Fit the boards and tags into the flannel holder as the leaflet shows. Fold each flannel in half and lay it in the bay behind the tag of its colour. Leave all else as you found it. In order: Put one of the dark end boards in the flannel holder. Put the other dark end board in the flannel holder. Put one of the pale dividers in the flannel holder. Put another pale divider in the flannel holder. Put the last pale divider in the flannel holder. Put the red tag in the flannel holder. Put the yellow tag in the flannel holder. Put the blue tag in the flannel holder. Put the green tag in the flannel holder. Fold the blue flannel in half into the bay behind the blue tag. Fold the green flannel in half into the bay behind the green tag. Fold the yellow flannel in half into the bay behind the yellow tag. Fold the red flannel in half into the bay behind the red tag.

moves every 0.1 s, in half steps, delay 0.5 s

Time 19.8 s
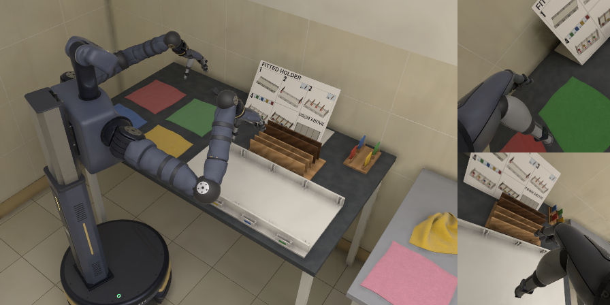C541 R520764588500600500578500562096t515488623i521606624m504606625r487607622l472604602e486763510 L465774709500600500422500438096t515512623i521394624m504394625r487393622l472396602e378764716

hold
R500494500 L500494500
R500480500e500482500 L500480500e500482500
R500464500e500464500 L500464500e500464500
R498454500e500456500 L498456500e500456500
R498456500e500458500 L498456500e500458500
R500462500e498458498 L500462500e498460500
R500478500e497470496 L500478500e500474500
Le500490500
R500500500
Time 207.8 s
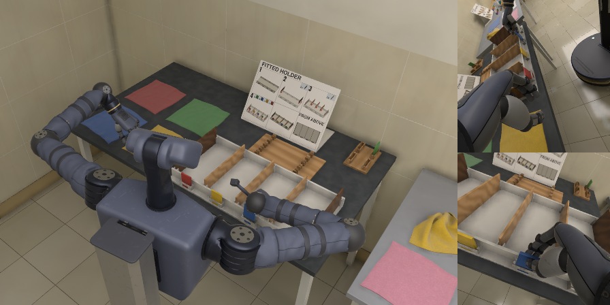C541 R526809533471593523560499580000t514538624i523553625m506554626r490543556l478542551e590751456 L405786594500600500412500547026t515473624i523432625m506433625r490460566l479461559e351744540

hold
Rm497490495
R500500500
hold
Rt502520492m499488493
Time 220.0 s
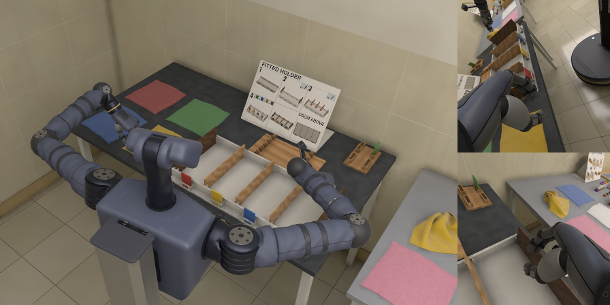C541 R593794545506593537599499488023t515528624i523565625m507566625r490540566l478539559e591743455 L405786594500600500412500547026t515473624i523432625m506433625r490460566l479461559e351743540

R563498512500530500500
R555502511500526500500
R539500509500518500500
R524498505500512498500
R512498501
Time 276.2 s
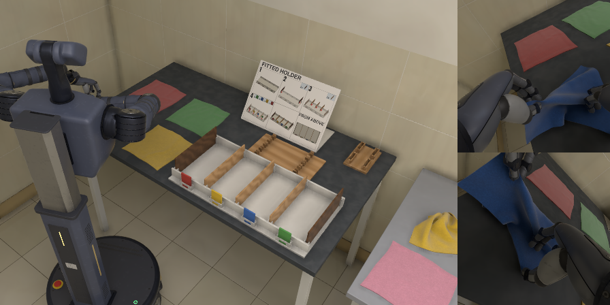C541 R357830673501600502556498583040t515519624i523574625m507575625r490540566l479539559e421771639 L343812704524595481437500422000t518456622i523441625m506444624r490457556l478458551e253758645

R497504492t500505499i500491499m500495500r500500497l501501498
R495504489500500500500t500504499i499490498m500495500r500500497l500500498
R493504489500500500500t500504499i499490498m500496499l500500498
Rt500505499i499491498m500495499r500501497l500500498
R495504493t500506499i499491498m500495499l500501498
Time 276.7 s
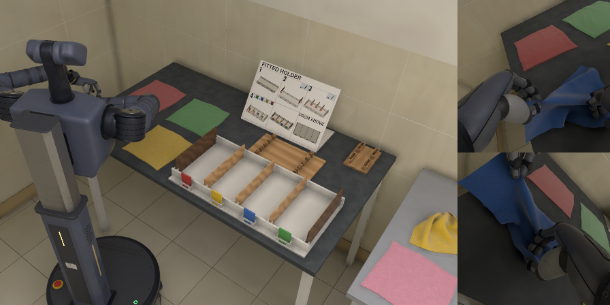C541 R356830673501600503556497583007t517542619i523566624m506563622r490540562l479539555e420771639 L343812704524595481437500422000t518456622i523441625m506444624r490457556l478458551e253758645

R493504491500498500500t500507498m500495499
R493504491t501508497i499490497m500494498r499501499l500501499
R493504491500500498500i499489497m500493498l500501499
R493504491r500501499
R495504491t500509497i498489497r500502499
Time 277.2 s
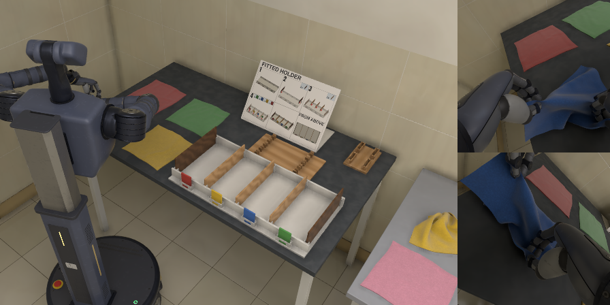C541 R356830672502600504556496583001t517544620i523562625m506559623r490541558l479540552e419771638 L343812704524595481437500422000t518456622i523441625m506444624r490457556l478458551e253758645

R495504491m499493497
Ri498489497m499492497
R497504494t500510496i498488496
hold
Rt501511496i498487496m500492496
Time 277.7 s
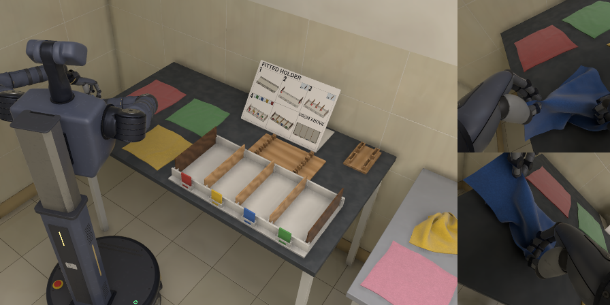C541 R355830671503600505556494582001t517544621i524561625m506558624r490542556l478541551e418771638 L343812704524595481437500422000t518456622i523441625m506444624r490457556l478458551e253758645

hold
hold
Rt501512495m500491496
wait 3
R499498496 L502496498
R499492496 L504490499
R498488498 L506486497
R500486500 L508484497
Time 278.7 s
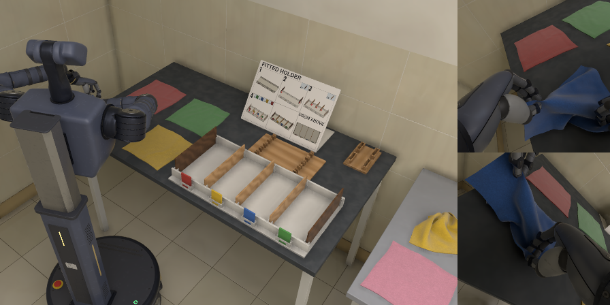C541 R354830670503600505556494582000t517544621i523561626m506558625r490543556l478541551e418771638 L343812704524595481437500422000t518456622i523441625m506444624r490457556l478458551e253758645

R500484500 L510484497e503488506
R502484500 L510484497
R504486500502500502500 L510486497
R506486499 L512488498
R510486497501500504500 L516488498
R514486498503502506500 L520488499
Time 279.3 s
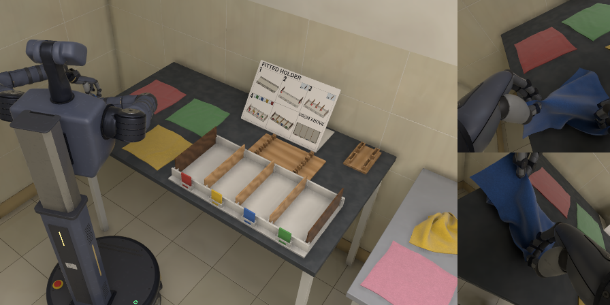C541 R354828670503600504556495583000t517544622i523560626m506558625r490543556l478541551e418770639 L344809704524595481437500422000t518456622i523441625m506444624r490457556l478458551e253758646

R519484496505502509500 L522488501
R523484497505502511500 L522488501
R523484497503502510500 L522488501
R523484495503502510500 L522490499
R523484495505502511500e536482500 L520490500
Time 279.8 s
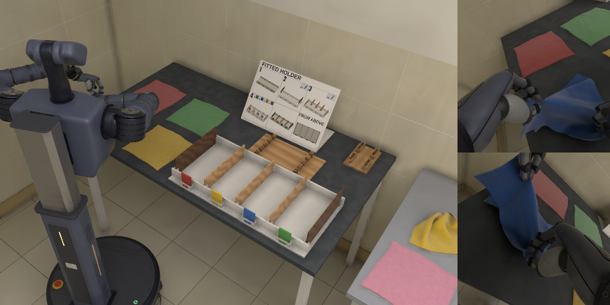C541 R355824669501600505556495583000t517544622i523560626m506558625r490543556l478541551e421768639 L347805703524595481437500422000t518456622i523441625m506444624r490457556l478458551e255756648

R523484495505502509500e536476502 L520488500
R523484495503502508500e534478500 L520488500
R523484495503502510500e534480498 L518490500
R521486497505500509500e532480498 L518492500
R517488496503500508500e527480497 L516494498
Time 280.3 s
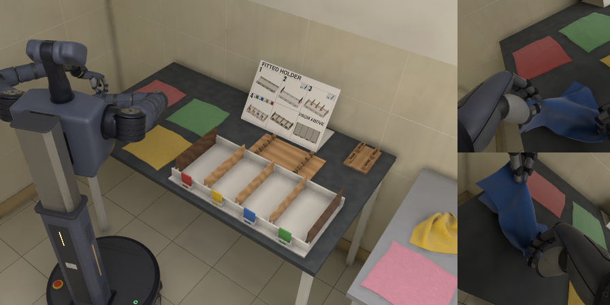C541 R362819669491599510558497581000t517544622i523560626m506558625r490543556l478541551e432766639 L354802703524595481437500422000t518456622i523441625m506444624r490457556l478458551e259756651

R514490498501502506500e522480499 L510494499
R510494497501502504500e516484500 L506496499
Re508490501 L504498500
hold
hold
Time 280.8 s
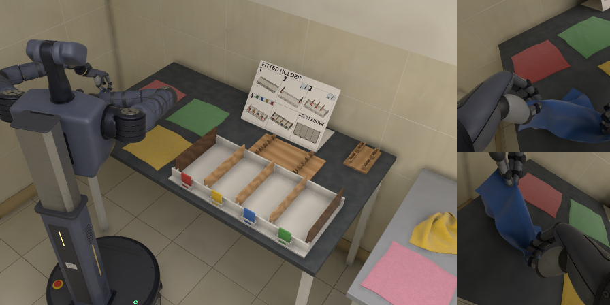C541 R367815668483598514559499580000t517544622i523560626m506558625r490543556l478541551e440761639 L359799703524595481437500422000t518456622i523441625m506444624r490457556l478458551e262755654

R500500500
hold
hold
hold
L498500498
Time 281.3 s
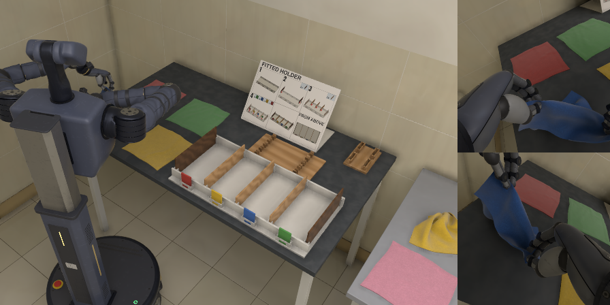C541 R369813667480597515560500580000t517544622i523560626m506558625r490543556l478541551e443758639 L360798703524595481437500422000t518456622i523441625m506444624r490457556l478458551e263755654

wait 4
R499502496 L499506496
R497504492 L495512491
R497508490 L491516489
R495510489 L490516487
R496510487e496502501 L490518487
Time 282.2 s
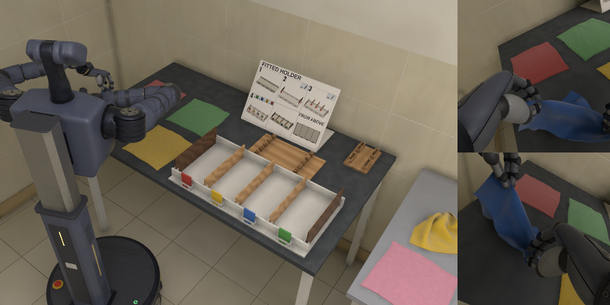C541 R369813667480597515560500580000t517544622i523560626m506558625r490543556l478541551e443758639 L360799703524595481437500422000t518456622i523441625m506444624r490457556l478458551e263755654

R496508485e493490505 L490518487
R496508487e491484507 L490518487
R496510487e491490505 L490518487
R496510485 L490518487
R496510485 L490518487
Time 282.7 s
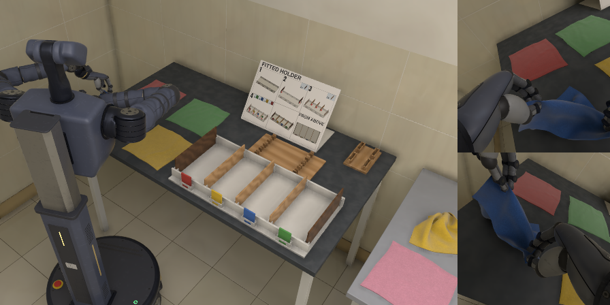C541 R368816664479597515560500580000t517544622i523560626m506558625r490543556l478541551e442759639 L358803700524595481437500422000t518456622i523441625m506444624r490457556l478458551e260756652

R496508487 L490518487
R496508487 L489518489
R496510487 L489518489
R496510487 L490518487
R496510487 L489518489
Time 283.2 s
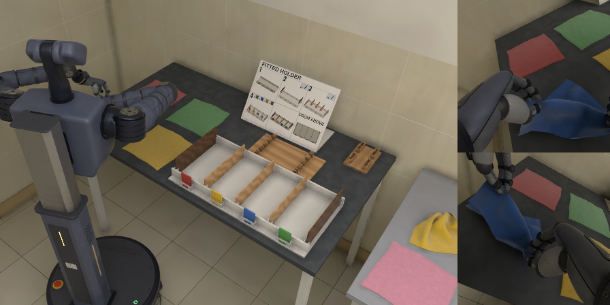C541 R367818661479597515560500580000t517544622i523560626m506558625r490543556l478541551e439758640 L355808697524595481437500422000t518456622i523441625m506444624r490457556l478458551e257758649

R496508487 L491518489
R497506492 L493516489
R499504494 L495510493
L496504498
R500502498 L498502498
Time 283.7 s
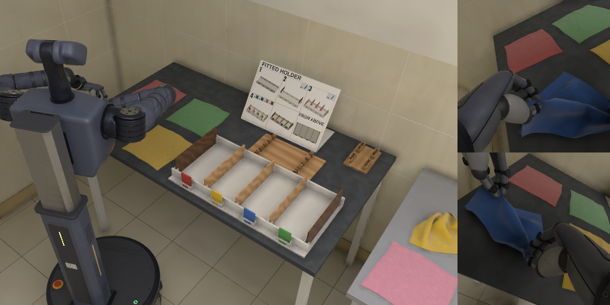C541 R365821657480597515560500580000t517544622i523560626m506558625r490543556l478541551e437760640 L352813693524595481437500422000t518456622i523441625m506444624r490457556l478458551e254759646

hold
hold
hold
R500498498 L497494494
L491488489
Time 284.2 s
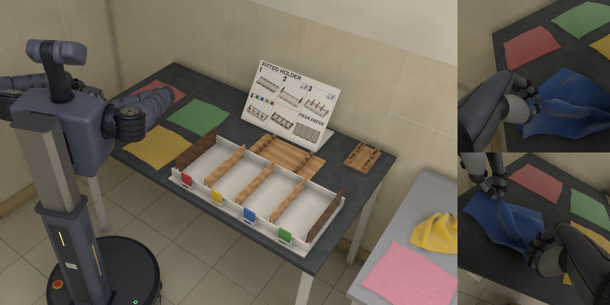C541 R365822656479597515560500580000t517544622i523560626m506558625r490543556l478541551e437761640 L351816692524595481437500422000t518456622i523441625m506444624r490457556l478458551e253760645

R498498498 L488484484
R499498496 L488486482
R499498496 L486492482
R500498496e495486505 L486498480
R500498496e493478507 L486502480
R499498496e493478507 L486504480
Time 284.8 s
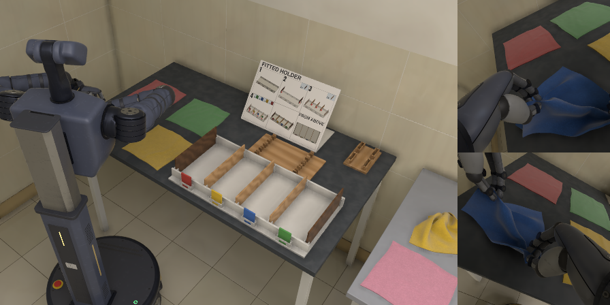C541 R365822656479597515560500580000t517544622i523560626m506558625r490543556l478541551e437761640 L349814690524595481437500422000t518456622i523441625m506444624r490457556l478458551e251759643

R499498494 L492510487
R499498494 L499518494
R500498496 L502520500
R500500496 L506520503
R500500496 L507520505
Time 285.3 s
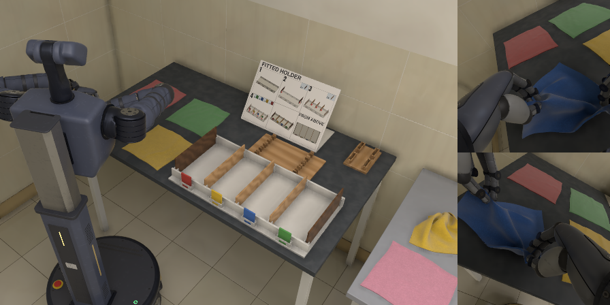C541 R365822655480597515560500580000t517544622i523560626m506558625r490543556l478541551e436759641 L346813685524595481437500422000t518456622i523441625m506444624r490457556l478458551e247757640

R500500496 L509518509
R502502498 L511514511
R504502499 L511514511e512502514
R504502500 L511514511
L511512511
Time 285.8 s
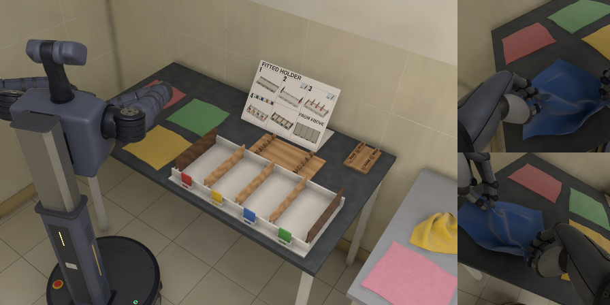C541 R364821653479597515560500580000t517544622i523560626m506558625r490543556l478541551e435757641 L345818684524595480437500422000t518456622i523441625m506444624r490457556l478458551e248759639

R502502500 L511514511
R502502500 L511514511
L509514511
R502500502 L509512509
hold
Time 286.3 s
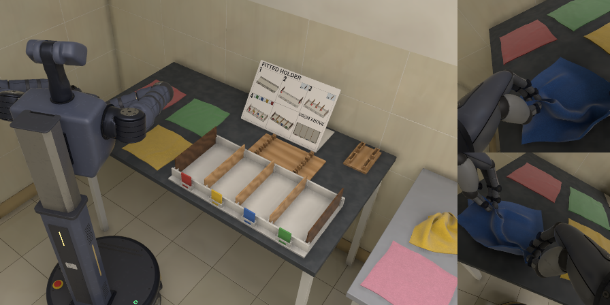C541 R365822653479597515560500580000t517544622i523560626m506558625r490543556l478541551e435758641 L348822687524595481437500422000t518456622i523441625m506444624r490457556l478458551e251761642

R500500500
hold
hold
hold
Lt499492497i499507498m500504498r500501502l500501501
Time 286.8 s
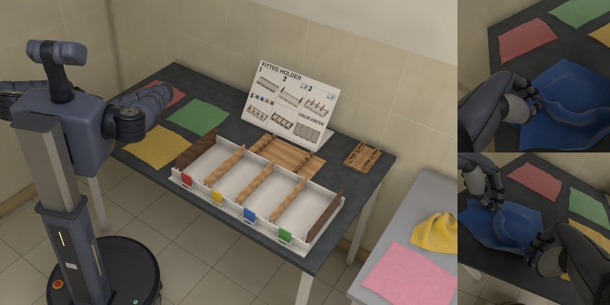C541 R365822653480597515560500580000t517544622i523560626m506558625r490543556l478541551e436758641 L351826690524595480437500422000t518456622i523441625m506444624r490457556l478458551e254763644

Lt498504500i500500499m501497500r500504504l501503503
Lt497513502i500495500m501492501r500502508l501502507
Lt497515502i500494500m501491501r500501505l501501505
Lt498512502m500494501r500500503l500500503
Lt500505501r500500502l500500502
Lt500501500r500500502
Lr500500502l500500502
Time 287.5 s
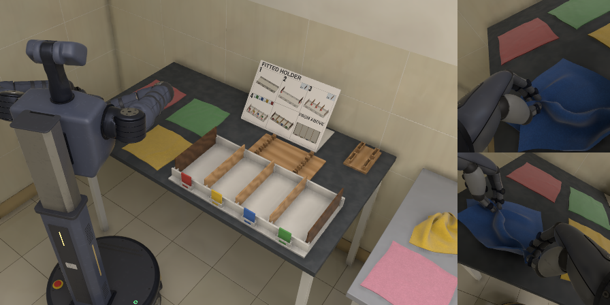C541 R365822653480597515560500580000t517544622i523560626m506558625r490543556l478541551e436758641 L351826690524595481437500422002t517458622i524441625m506442624r490460559l478460553e254763644

hold
Lt500504500i500496500m500497500r500500501
Lt500510500i500490500m500491500
hold
Lm500494500
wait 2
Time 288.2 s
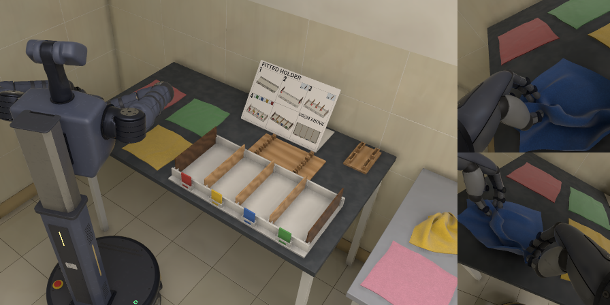C541 R365822653480597515560500580000t517544622i523560626m506558625r490543556l478541551e436758641 L351826690524595481437500422021t515471624i524435625m506435625r490460566l478461560e254763644

hold
L502492502
L503484504
L505480505
L505480505
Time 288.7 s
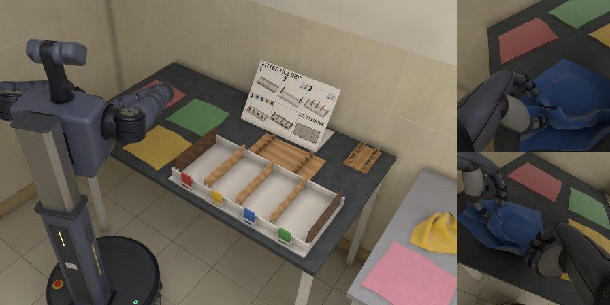C541 R365822653480597515560500580000t517544622i523560626m506558625r490543556l478541551e436758641 L351826690524595481437500422041t515481624i524425625m506425625r490460566l478461560e254763644

L501482504502504502500
L498484504504510502500
L494486501504512502500
L492488501506512503500
L492488501506512503500
L492486499505514505500
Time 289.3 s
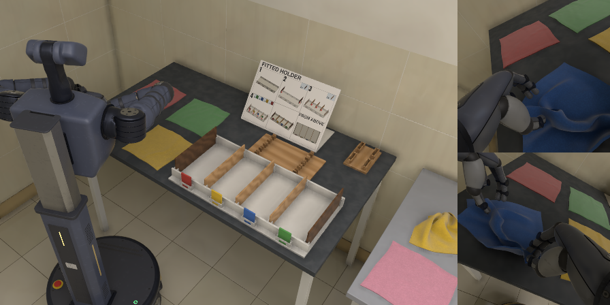C541 R365822653480597515560500580000t517544622i523560626m506558625r490543556l478541551e436758641 L352821691524595481437500422041t515481624i524425625m506425625r490460566l478461560e254762645

L492488499505514505500
L492488499504512502500
L492488501504512502500
L492488501506514503500
L492488501505514505500
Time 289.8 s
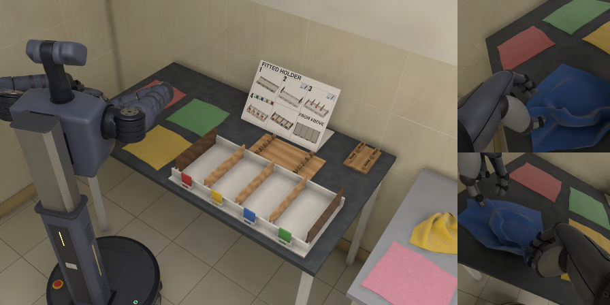C541 R365822653480597515560500580000t517544622i523560626m506558625r490543556l478541551e436758641 L350818692519597483428502430041t515481624i524425625m506425625r490460566l478461560e253759645

L492488499505512505500
L492490499506512503500
L492490499506514503500
L492488499504514502500
L492488501503512504500
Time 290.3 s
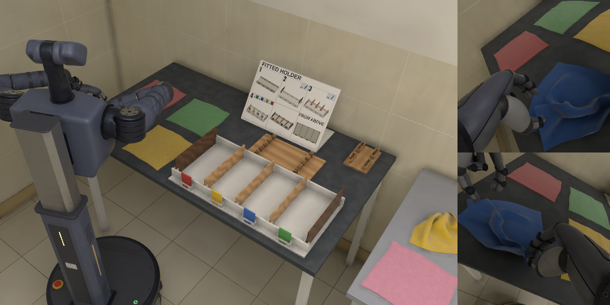C541 R365822653480597515560500580000t517544622i523560626m506558625r490543556l478541551e436758641 L347814692514598486420503440041t515481624i524425625m506425625r490460566l478461560e252757645

L492488501505512505500
L492488499506514503500
L492490499504512502500
L494492499504508502500
L498494500502506502500
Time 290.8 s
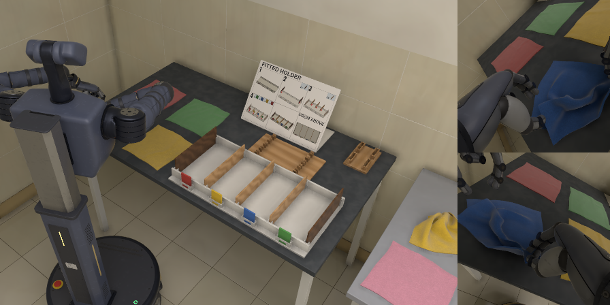C541 R365822653480597515560500580000t517544622i523560626m506558625r490543556l478541551e436758641 L345811692509599489413502451041t515481624i524425625m506425625r490460566l478461560e252756645

L500498500
L500500500500500500500
hold
hold
L498502498500504500500
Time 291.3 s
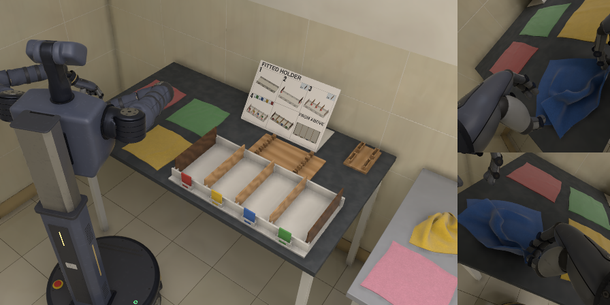C541 R365822653480597515560500580000t517544622i523560626m506558625r490543556l478541551e436758641 L343809692505600493408502460041t515481624i524425625m506425625r490460566l478461560e251755645

L498506498500508500500
L497508496502512500500
L497508496502514500500e500498500
L495506495502514500500e500498500
L495506493502516500500
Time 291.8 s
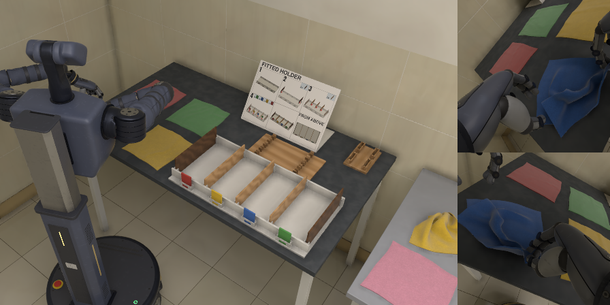C541 R365822653480597515560500580000t517544622i523560626m506558625r490543556l478541551e436758641 L343808692505600493408502461041t515481624i524425625m506425625r490460566l478461560e251755645

L495508493502516500500
L497508496502514498500
L497508496502514500500
L495508495502514500500
L495508493502514500500
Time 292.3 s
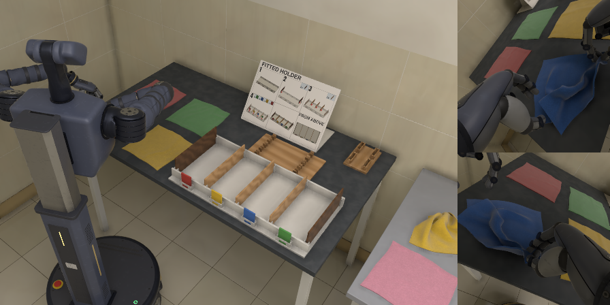C541 R365822653480597515560500580000t517544622i523560626m506558625r490543556l478541551e436757641 L341810691504600494404502473041t515481624i524425625m506425625r490460566l478461560e251755645

L495508495502514500500
L497508496500514500500
L495508495502516500500
L495508493502516500500
L495508493502514500500
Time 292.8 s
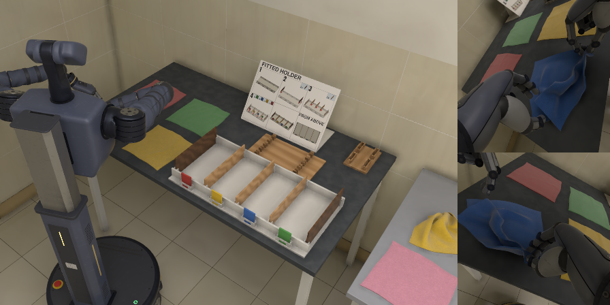C541 R365822653480597515560500580000t517544622i523560626m506558625r490543556l478541551e436757641 L340813690503600495401503486041t515481624i524425625m506425625r490460566l478461560e251756644

L497508496502514500500
L497508496502514500500
L495508493502514500500
L495508493500514500500
L495508495500516500500
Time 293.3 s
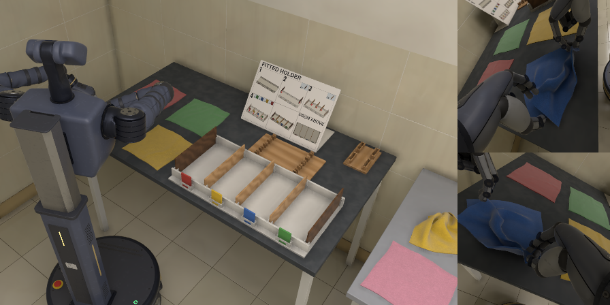C541 R365822653480597515560500580000t517544622i523560626m506558625r490543556l478541551e436757641 L339815688503600496400503500041t515481624i524425625m506425625r490460566l478461560e252758645

L497508496502516500500
L497508496502514500500e502498502
L495508495502514500500e502498502
L497510496502512500500e504502502
L500516496500508500500e506508503
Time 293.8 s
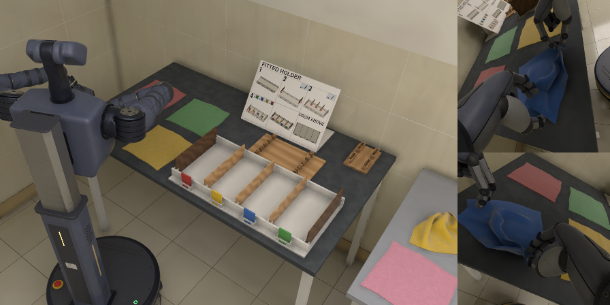C541 R365822653480597515560500580000t517544622i523560626m506558625r490543556l478541551e436757641 L337818687502600497401503516041t515481624i524425625m506425625r490460566l478461560e253759645

L502520496500504500500e506508503
L504520497
L504520499
L504520499
L504518499
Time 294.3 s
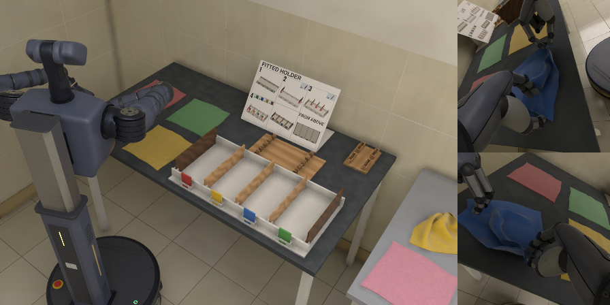C541 R365822653480597515560500580000t517544622i523560626m506558625r490543556l478541551e436757641 L336820686502600499404502528041t515481624i524425625m506425625r490460566l478461560e254760646

L504518499
L504512499
hold
hold
L500504500
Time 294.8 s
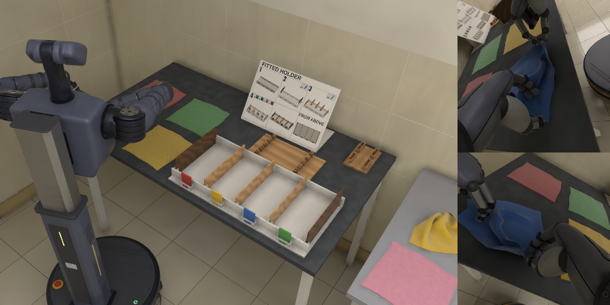C541 R365822653480597515560500580000t517544622i523560626m506558625r490543556l478541551e436757641 L337826685502600499404502529041t515481624i524425625m506425625r490460566l478461560e256763646

L500508500
L500510500
L500510500
L502510500
L500512500
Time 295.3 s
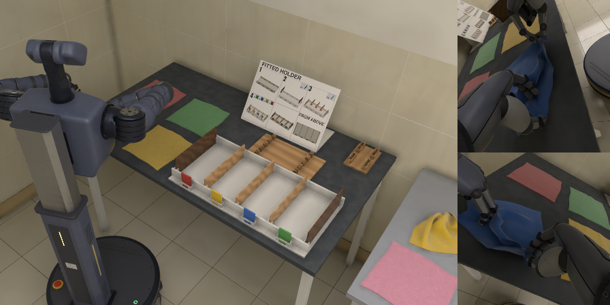C541 R365822653480597515560500580000t517544622i523560626m506558625r490543556l478541551e436757641 L338828685502600499404502529041t515481624i524425625m506425625r490460566l478461560e256763646

hold
hold
L500510498t500497500i500502500m500501501
L502510498t501491499i500503500m500502500r500500499l501500499
L504510499t501483497i499507499m500505499r500500497l501500497
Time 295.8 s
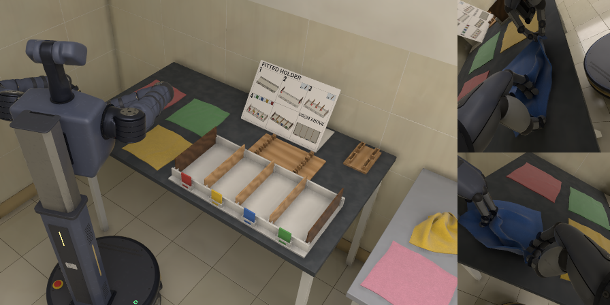C541 R365822653480597515560500580000t517544622i523560626m506558625r490543556l478541551e436757641 L338830685503600499404503529041t515482624i524425625m506426624r490460566l478461560e257764646

L504510499498500500500t502476494i499509498m499508498
L504510499t502479495i499508499m499508499r500500497l501500497
L502508498t501487497i500507499m500508499r500500497
L500506500500500500500i500505499m500507500l501500498
L500506500t500496499i500505499m500507499r500500497l500500498
L500506500t500496499i499505499m500507499l500500498
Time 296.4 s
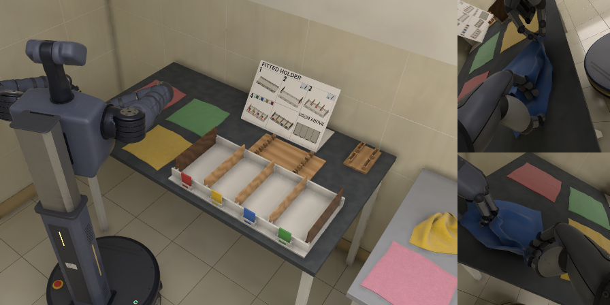C541 R365822653480597515560500580000t517544622i523560626m506558625r490543556l478541551e436758641 L339830685503600500404503529029t515474623i523430625m507429623r490460564l479461558e257764646

L500506500t500495499i499505499m500507499r500499497l500500498
L500504500498500500500i500505499l500499498
L500504498t500494498i500506499m499506499
L502504498t500493498i500507499m499506499r499499499l500499499
L502504498500500498500l500499499
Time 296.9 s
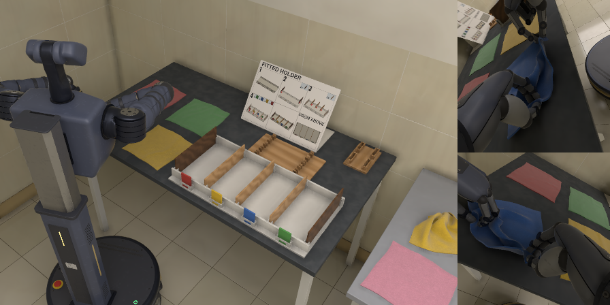C541 R365822653479597515560500580000t517544622i523560626m506558625r490543556l478541551e436757641 L340830684504600499405504530004t517457619i523439623m506437622r490460559l479461554e257765647

L502504500t500491497i499507498m500506499r500499499
L502504500t500490496i499508498m500506499r500499499l500499499
L504504499r500499499
L504504499t500489496m500506499r500499499
Li498508497
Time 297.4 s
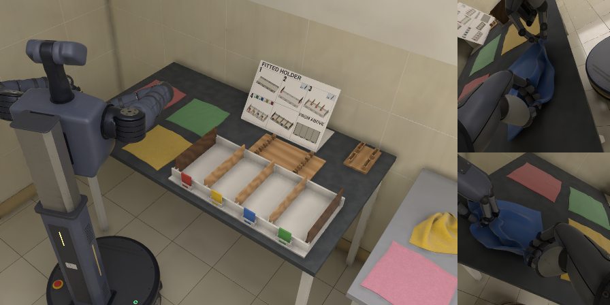C541 R365822653480597515560500580000t517544622i523560626m506558625r490543556l478541551e436757641 L341830684505600499405506530001t517457621i523441624m506441622r490459557l478459552e258766647

Lt500487495m500505498
Li498509497m500505498
hold
Li499509497
hold
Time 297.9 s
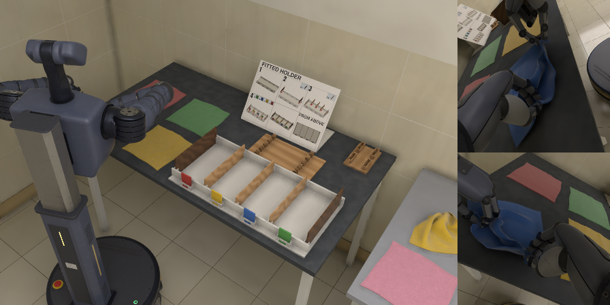C541 R365822653480597515560500580000t517544622i523560626m506558625r490543556l478541551e436757641 L342830684506600499405506530000t517458622i524442625m506444623r490457556l478458551e258766647

Lm499506498
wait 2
Lt500486495
hold
Li498509497
hold
Li498510497m500506498
R502498502 L502498502t501486494
R502496502 L502490502t501485494
R502494502 L500484500m500507497
R502494500 L500482500i499510496
R502494500 L500480500
R502494502 L500480498498498500500t501484493
R502494502 L500482500498496500500e496486501
